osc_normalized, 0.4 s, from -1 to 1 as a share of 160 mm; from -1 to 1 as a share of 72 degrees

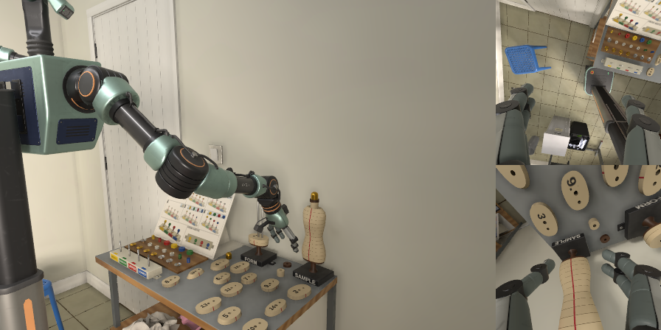R 468 -581 151, 43 -14 -89, 49 87 10, 70, tips 0 -44 145, 12 43 147, -12 43 147. L 314 326 528, 0 0 -100, 0 -100 0, 126, tips 0 75 145, 12 -74 147, -12 -74 147. Base. Camera -498 -995 591, 85 50 -16, 50 -87 -2

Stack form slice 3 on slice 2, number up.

[-0.173, -0.281, -0.403, 0.007, 0.009, 0.073, -0.10, 0.000, 0.000, 0.000, 0.000, 0.000, 0.000, 0.000, 0.000, 0.000, 0.000, 0.000, 0.000, 0.000, 0.000, 0.000, -1.00, 0.000, 0.000, 0.000, 0.000, 0.000, 0.000, 0.000, 0.000, 0.000, 0.000, 0.000, 0.000]
